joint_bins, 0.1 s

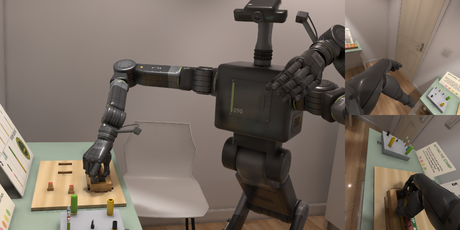R joints 96 71 -118 109 57 -34 41, 472 -329 821, 0 0 -100, 96 27 0, 17, tips 17 24 106, 17 70 107, 6 43 74, -10 40 66, -21 39 59. L joints 76 58 -27 125 64 -91 95, 468 225 1211, 43 -60 -68, -86 -50 -10, 96, tips 15 12 123, 21 -106 124, 4 -106 125, -13 -107 122, -28 -104 102. Torso joints 268. Camera 1345 562 1320, -80 -56 -21, -59 81 7

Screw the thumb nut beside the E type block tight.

128 128 128 128 128 128 128 32 128 128 128 128 125 128 128 128 128 128 128 128 128 128 128 128 128 128 128 128 128 128 255 128 128 128 128 128 128 128 128 128 128 128 128 128 128 128 128
